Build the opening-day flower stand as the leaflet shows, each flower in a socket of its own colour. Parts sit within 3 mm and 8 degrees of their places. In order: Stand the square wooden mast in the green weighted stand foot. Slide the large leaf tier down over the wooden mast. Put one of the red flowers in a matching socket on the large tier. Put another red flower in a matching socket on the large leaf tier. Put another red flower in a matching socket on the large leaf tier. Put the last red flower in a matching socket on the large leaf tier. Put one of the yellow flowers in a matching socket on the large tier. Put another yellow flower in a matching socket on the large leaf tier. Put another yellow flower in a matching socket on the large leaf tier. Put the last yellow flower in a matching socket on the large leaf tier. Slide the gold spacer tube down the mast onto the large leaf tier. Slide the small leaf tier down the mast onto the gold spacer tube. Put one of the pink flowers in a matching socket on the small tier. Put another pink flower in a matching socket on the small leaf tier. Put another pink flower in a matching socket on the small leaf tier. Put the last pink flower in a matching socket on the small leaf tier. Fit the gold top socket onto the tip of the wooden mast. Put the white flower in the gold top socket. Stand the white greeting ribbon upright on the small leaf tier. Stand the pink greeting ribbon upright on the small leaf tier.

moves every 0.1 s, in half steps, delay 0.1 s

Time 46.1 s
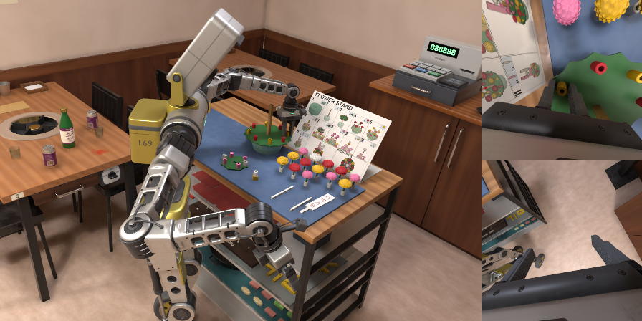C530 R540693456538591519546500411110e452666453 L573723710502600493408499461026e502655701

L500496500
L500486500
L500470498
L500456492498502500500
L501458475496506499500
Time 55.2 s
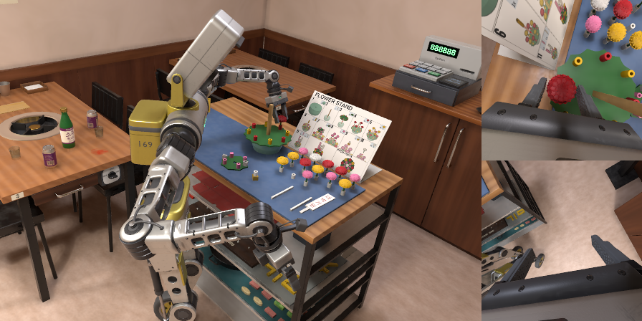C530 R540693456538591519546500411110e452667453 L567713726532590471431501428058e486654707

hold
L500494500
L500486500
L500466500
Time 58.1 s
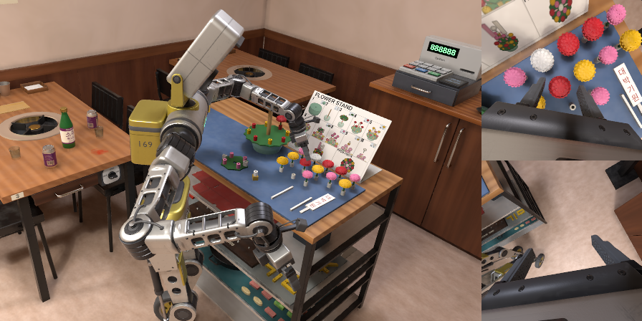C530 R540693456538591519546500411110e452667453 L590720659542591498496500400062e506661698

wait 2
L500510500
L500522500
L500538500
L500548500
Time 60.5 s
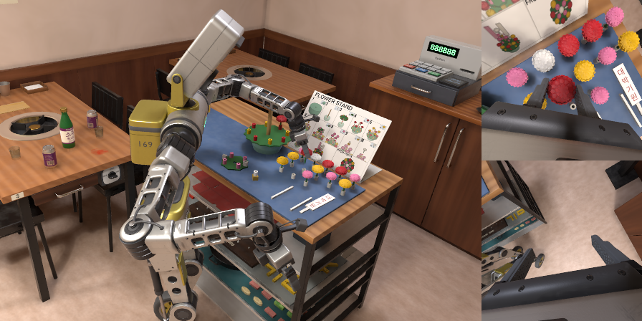C530 R540693456538591519546500411110e452667453 L589717660543590498495500400049e505660699

L469408536500520500500
L461416547500526500500
L453428556500530500500
L448438563500534500500
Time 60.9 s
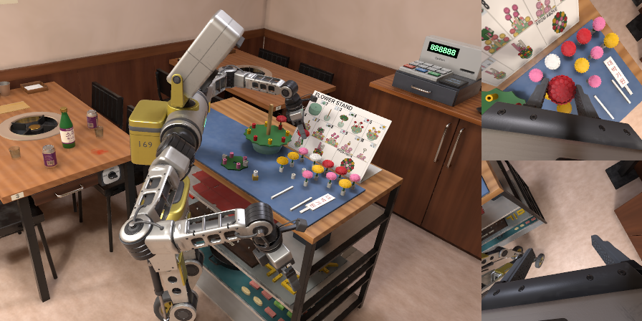C530 R540693456538591519546500411110e452667453 L583697667542590492481500402049e496653704

L445446565500536502500
L445452567500538502500
L445454567500538500500
L443456568500538500500
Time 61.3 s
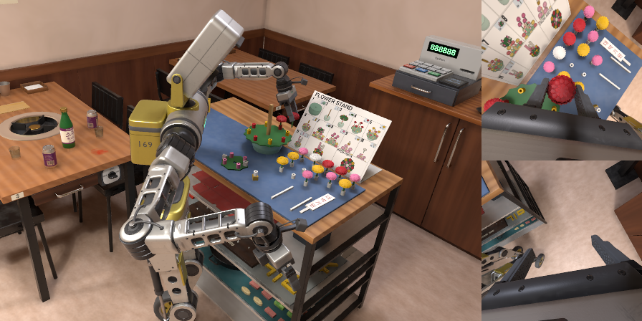C530 R540693456538591519546500411110e452667453 L571685681538591482457500410049e482650709

L441454566500538500500
L441456566500538500500
L443460568500536502500
L443466568502536502500
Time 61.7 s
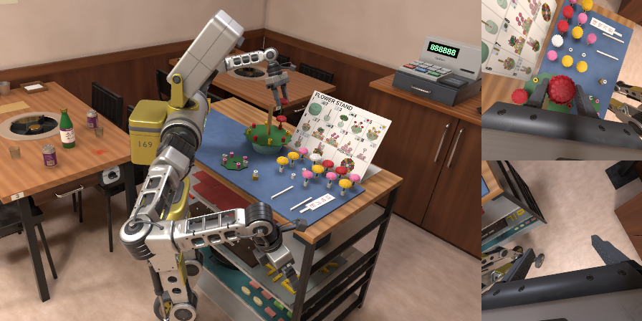C530 R540693456538591519546500411110e452667453 L559676695532590471433500425049e473648710

L443476568502538500500
L441488568500538500500
L441510568500538502500
L443532566502536502500
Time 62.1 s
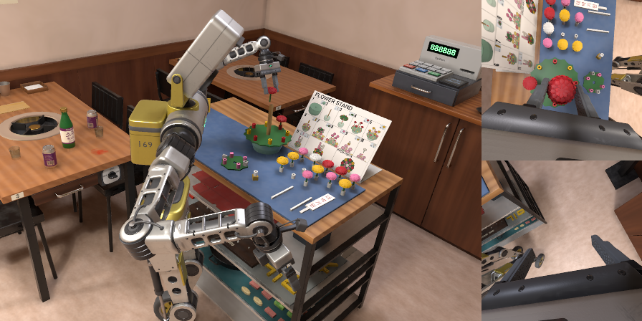C530 R540693456538591519546500411110e452667453 L547670710523590464416500446049e470648710

L451560558502530500500
L461580547500524500500
L472596533500518500500
L482600520502512500500
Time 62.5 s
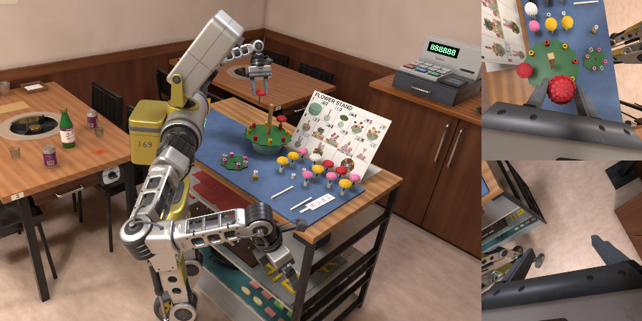C530 R540693456538591519546500411110e452667453 L536681722514590460406500466049e467647710

L490590510
L495574505
L498552502
L500532502500500500500
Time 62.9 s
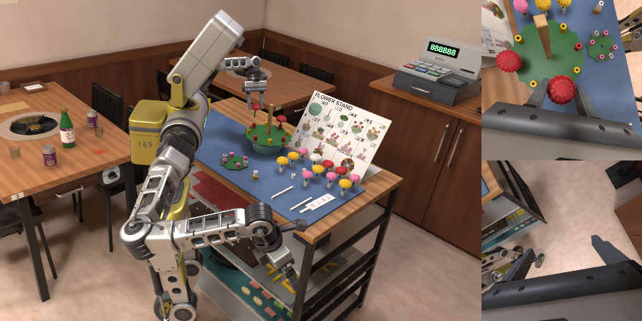C530 R540693456538591519546500411110e452667453 L533700725512591459404500472049e465647710

hold
L500504500
hold
hold
hold
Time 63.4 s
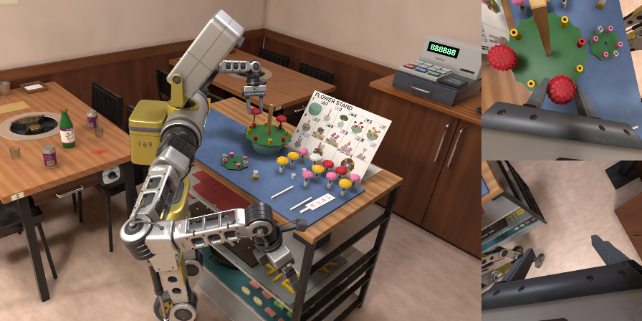C530 R540693456538591519546500411110e452667453 L533705725512591459404500472049e465648710

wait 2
L500502498
L502504498
L502504498500500498500
L502504498
L500506500
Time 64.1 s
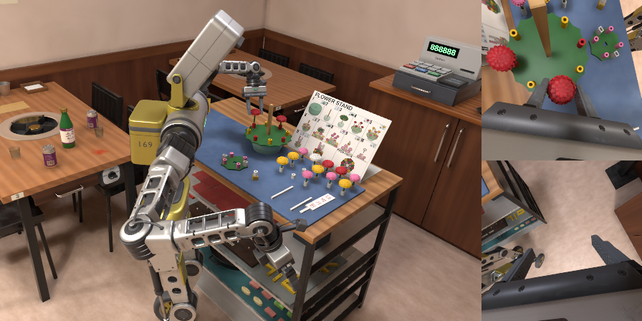C530 R540693456538591519546500411110e452667453 L534705724513590459404501472049e465648710

L500510500
L500512500
L500514500
L500518500
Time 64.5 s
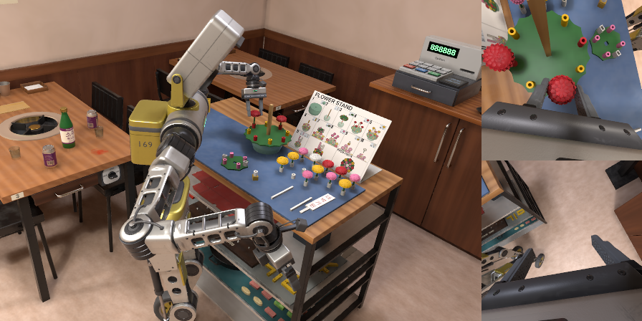C530 R540693456538591519546500411110e452667453 L534708724513590459404501472049e465648710

L500520500
L500520500
L500516500
L500508500
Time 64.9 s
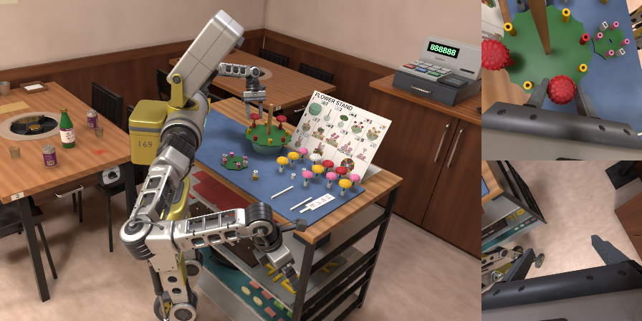C530 R540693456538591519546500411110e452667453 L534712724513590459404501472049e466648710

L500502500
hold
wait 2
L500500500500500500510
L500500500500500500509
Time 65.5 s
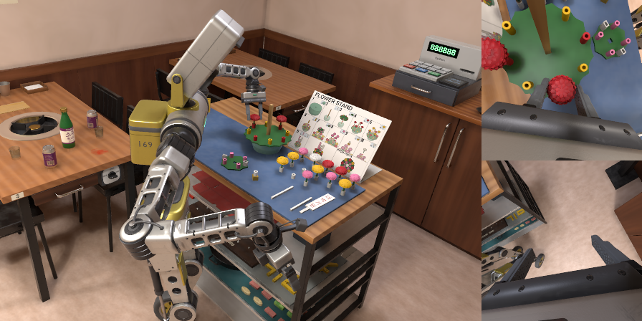C530 R540693456538591519546500411110e452667453 L534712724513590459404501472049e466648710

hold
hold
L500494500
L500484500
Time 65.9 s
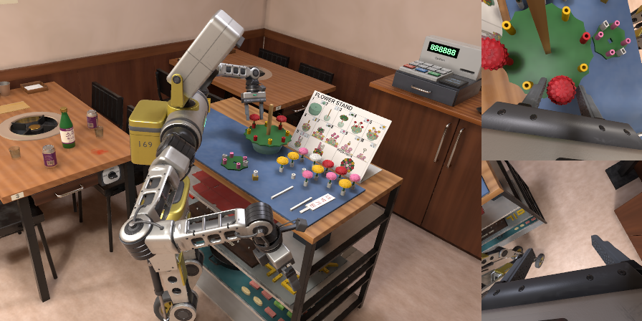C530 R540693456538591519546500411110e452667453 L534712724513590459404501472058e466648710

L500468500
L500448500
L505426495500500500504e492504502
L512410489500496500500
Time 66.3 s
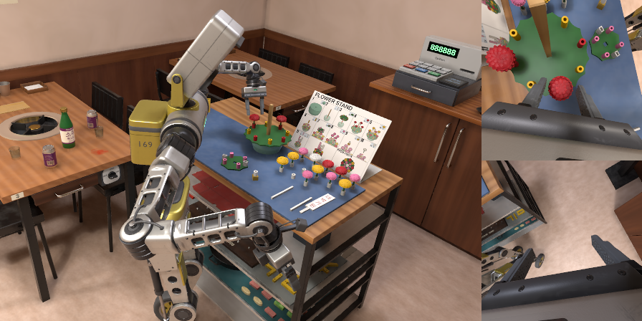C530 R540693456538591519546500411110e452667453 L534701724513590459404501472062e465648710

L528412477498488500500
L547430461498480500500
L566460446500472500500
L576490438500466500500
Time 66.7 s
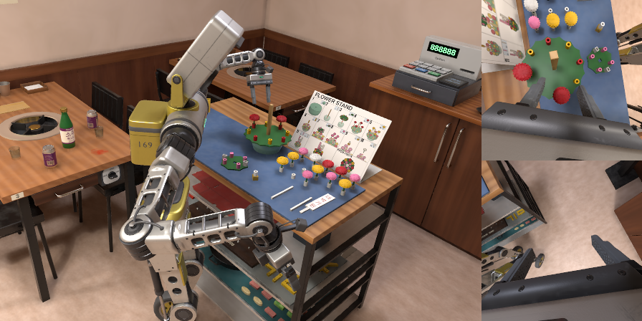C530 R540693456538591519546500411110e452667453 L541687718517590461408501461062e466648710

L582514435498466500500
L582528435498466500500
L580536435500464500500
L578536436500464500500
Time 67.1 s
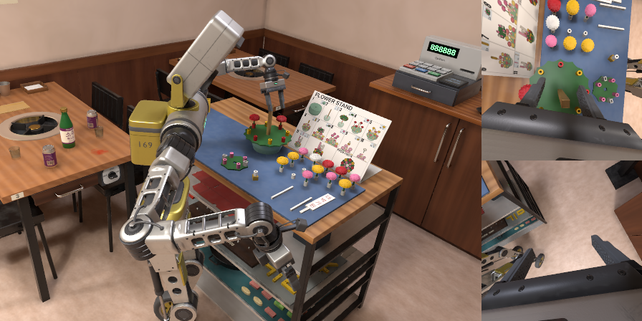C530 R540693456538591519546500411110e452667453 L558690705526590466420500439062e473649710

L578536436500464500500
L580536435500464500500e556508492
L580536435500466500500e561506489
L578534438500466498500
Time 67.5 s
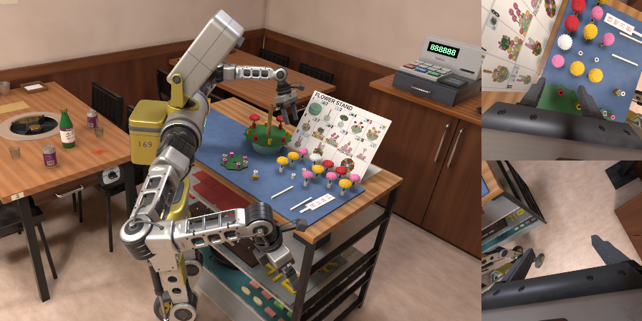C530 R540693456538591519546500411110e452667453 L575698691533591474439500421062e483651708

L578536438500464498500
L576536438500464500500
L576536438500466500500
L578536438500466500500
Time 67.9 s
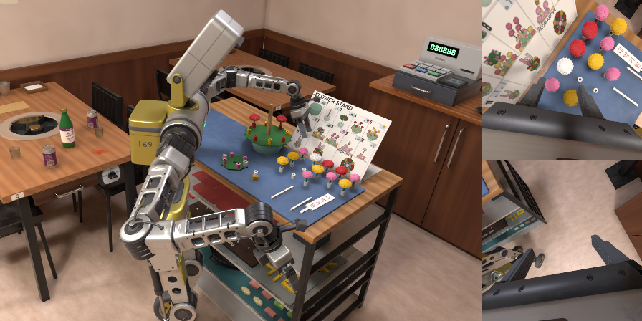C530 R540693456538591519546500411110e452667453 L592706677539591484461500408062e498654703

L576536438500464500500
L576536438500464500500
L567536444500468500500e574510436
L556536455500474500500
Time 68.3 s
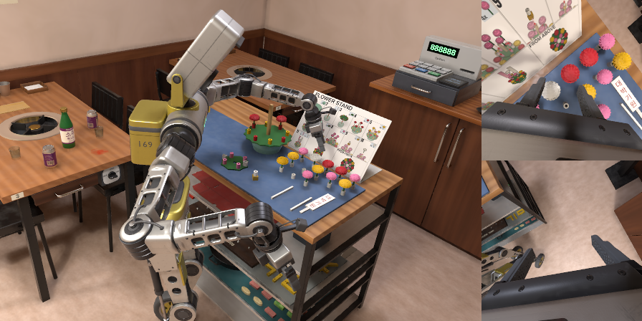C530 R540693456538591519546500411110e452667453 L608714664542591493485500401062e515658692

L539530471500482500500
L517528486500490500500
L505518497
L500508500
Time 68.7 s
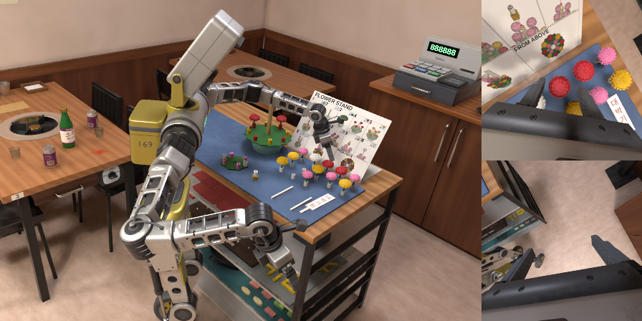C530 R540693456538591519546500411110e452667453 L615720658542591498497500400062e524660683

hold
hold
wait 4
L500510500
L500524502502500500500
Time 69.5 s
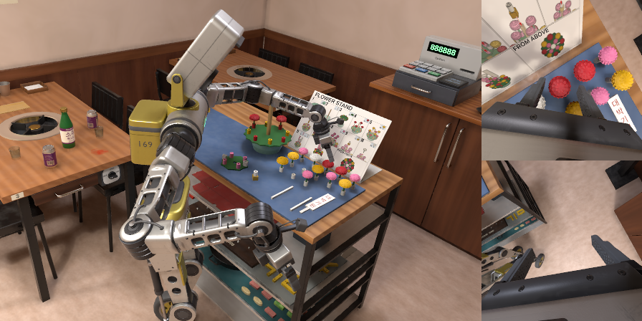C530 R540693456538591519546500411110e452667453 L615720658542591498496500400062e524660683

L500540500
L498550500
L500542500
L500528500
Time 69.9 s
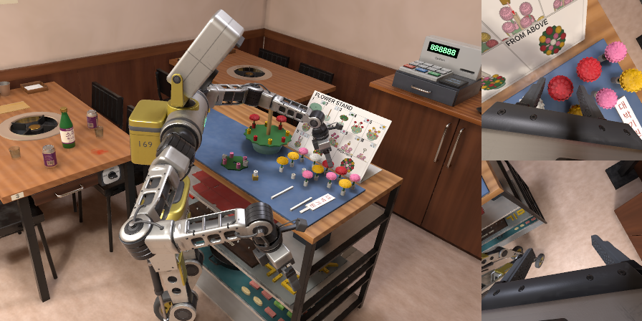C530 R540693456538591519546500411110e452667453 L615728658542591499497501400062e525664681

L500512500
hold
hold
L500500500500500500479
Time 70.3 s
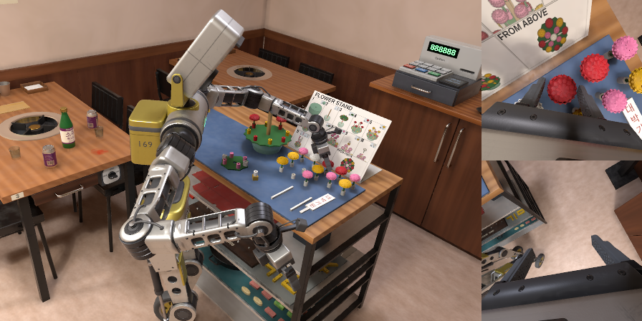C530 R540693456538591519546500411110e452667453 L615732658542591499496501400062e525665681

hold
hold
hold
L500498500500500500490
L500490500500500500490
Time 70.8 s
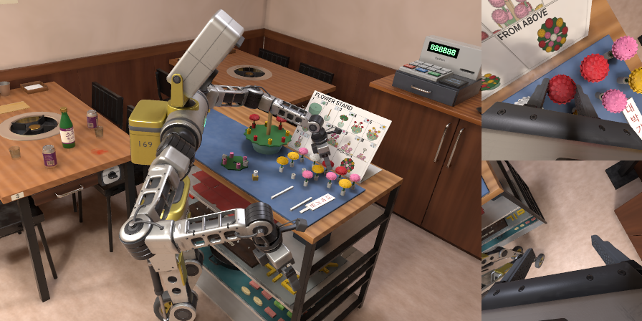C530 R540693456538591519546500411110e452667453 L615731658542591499496501400048e525665681

L500478500500500500490
L500466500
L500456500
L495440505
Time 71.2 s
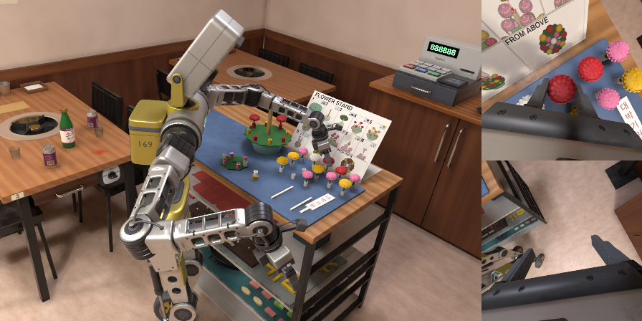C530 R540693456538591519546500411110e452667453 L615726658542591499496501400048e524664681

L484426512500496500500e485464526
L467422526500492500500e472460539
L447428540500490500500e454466551
L430448554498488500500e434476562
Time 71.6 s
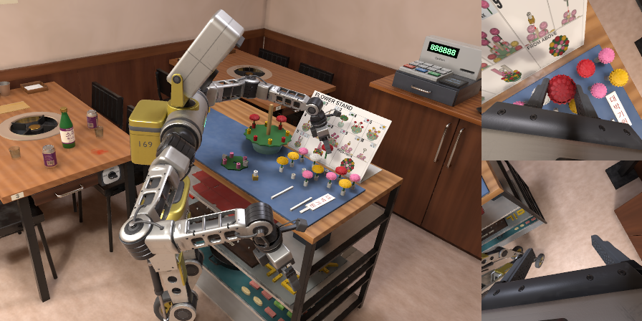C530 R540693456538591519546500411110e452667453 L610711662543590501500501400048e521657687

L420466563498484500500e424482562
L415480568500484502500
L414484566500484502500
L414486566498482502500
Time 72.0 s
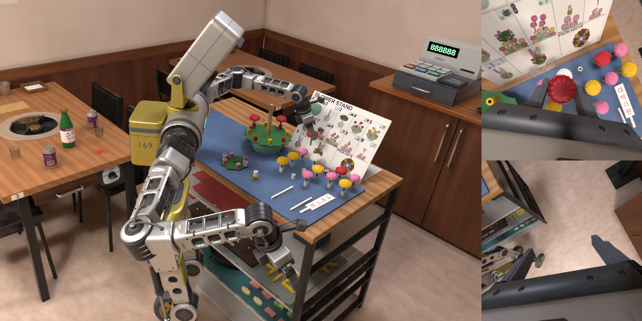C530 R540693456538591519546500411110e452668453 L593704675542590505511501401048e505653700

L415486568498482502500
L418488565500484502500
L425490558500486500500
L440502544500488500500
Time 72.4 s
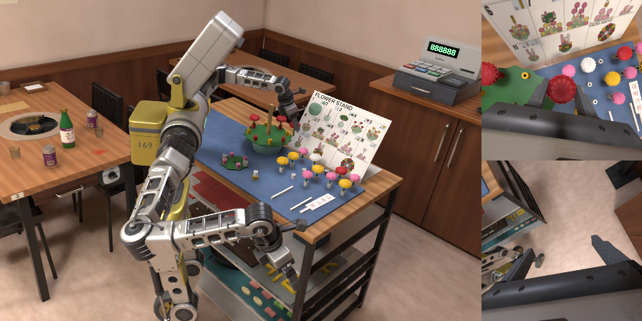C530 R540693456538591519546500411110e452667453 L575701689541591510523500403048e487651707

L460514531500492500500
L479520517
L493522508
hold
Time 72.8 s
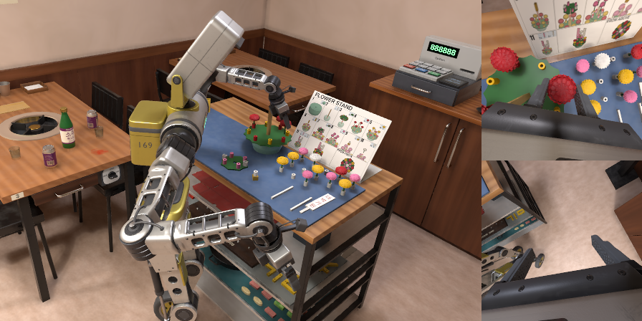C530 R540693456538591519546500411110e452667453 L568703695541591512528500404048e476651710

L500506500
hold
L500500500
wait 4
L500502500
L500504498502500500500
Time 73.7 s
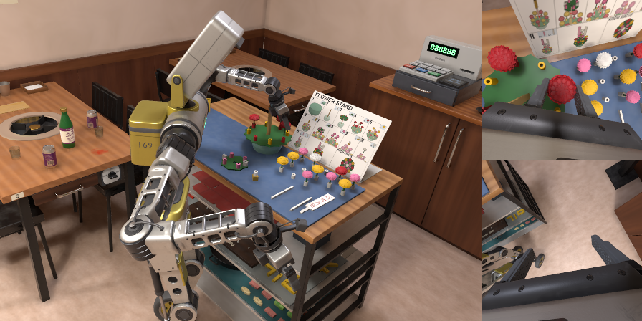C530 R540693456538591519546500411110e452667453 L568705695541591512528500404048e476651710

L500506498
L500506498502500500500
L500508500
L500510500
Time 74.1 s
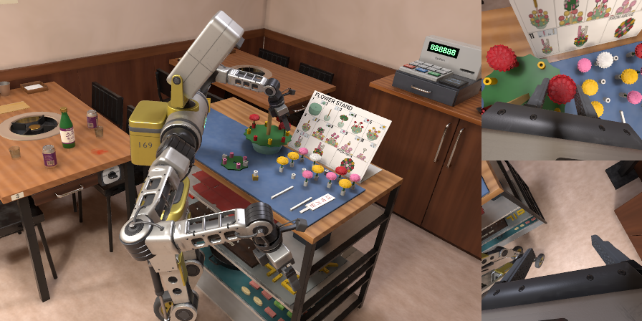C530 R540693456538591519546500411110e452667453 L568706695541590513528501404048e477651710

L500512500
L500514500
L500518500
L500520500
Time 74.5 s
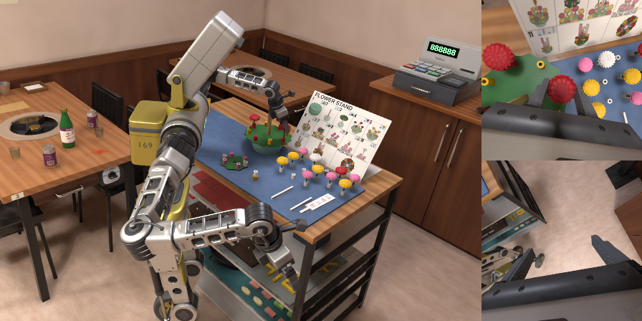C530 R540693456538591519546500411110e452667453 L568708695541590513528501404048e477651710

L500520500
L500516500
L500508500
L500502500
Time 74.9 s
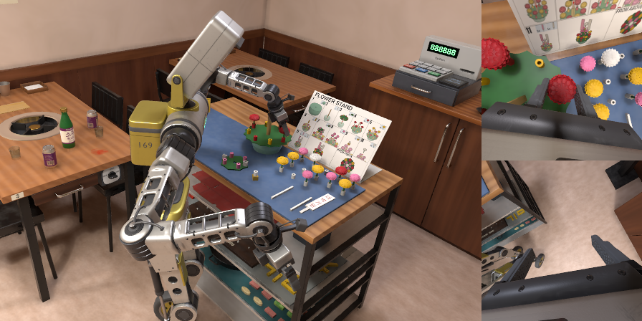C530 R540693456538591519546500411110e452667453 L568712695541590513528501404048e477652709

hold
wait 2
L500500500500500500510
hold
hold
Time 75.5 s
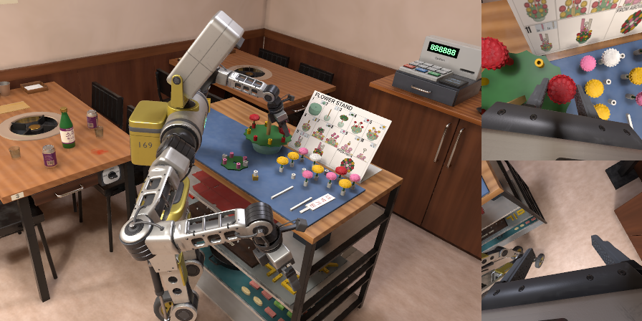C530 R540693456538591519546500411110e452667453 L568712695541590513528501404058e477652709

hold
L500496500
L500486500
L500470500
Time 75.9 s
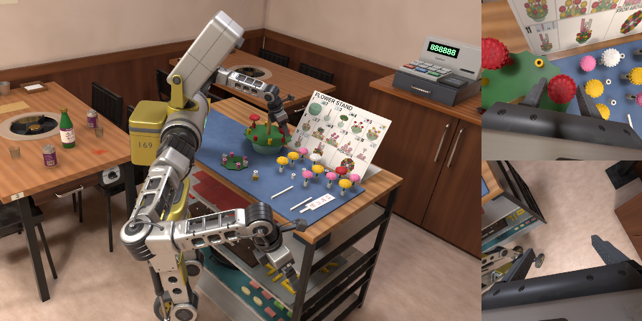C530 R540693456538591519546500411110e452667453 L568712695541590513528501404058e477652709

L502452500
L507452494
L519466484500502500500
L538488469500506502500
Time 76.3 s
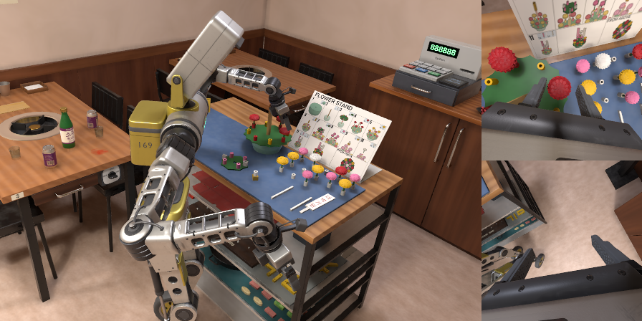C530 R540693456538591519546500411110e452667453 L569703694541590513528501404058e477651709

L556506455500510502500e565502488
L569516442500512500504e578500481
L578520436500512498500e586508471
L579522433500512500500e588514464
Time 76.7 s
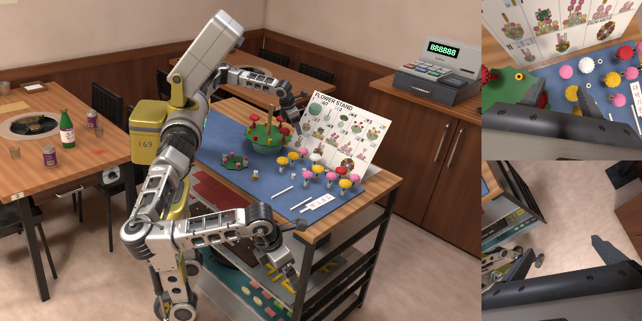C530 R540693456538591519546500411110e452667453 L581704684541590510521501402062e490651707

L581522433500512500500e583514459
L581520433500512500500e580510454
L579522431498512500500
L579520431500512500500
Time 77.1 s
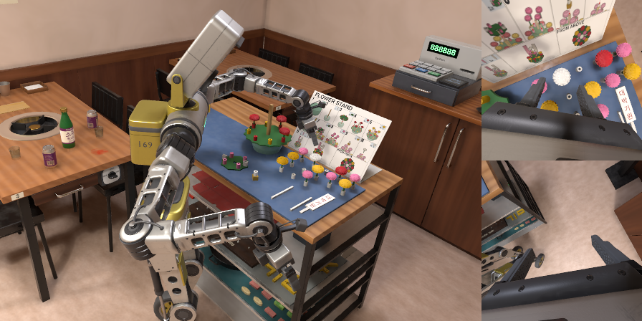C530 R540693456538591519546500411110e452667453 L598709669542591506512501401062e508654698

L581520433500512498500
L579522433500512498500
L578522436500512498500
L573522441500512498500
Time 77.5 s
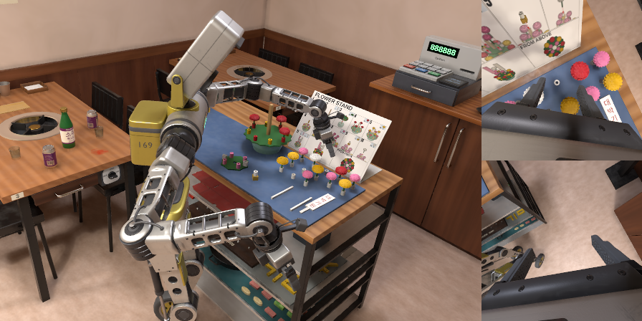C530 R540693456538591519546500411110e452667453 L615714655542591502503501400062e524657683

L559524452500510500500
L540524467500506500500
L519524484
L507518496
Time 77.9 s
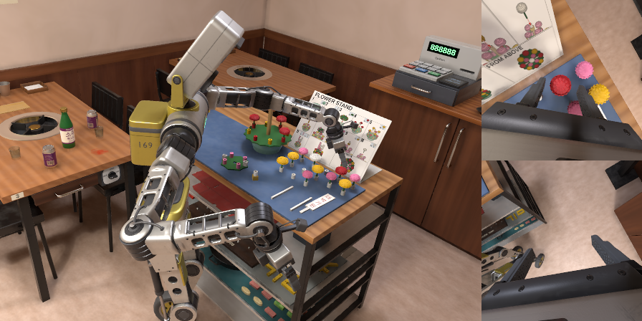C530 R540693456538591519546500411110e452667453 L626719645542591499497500400062e534661667

hold
hold
hold
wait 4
Re496490501 L498510500498502500500
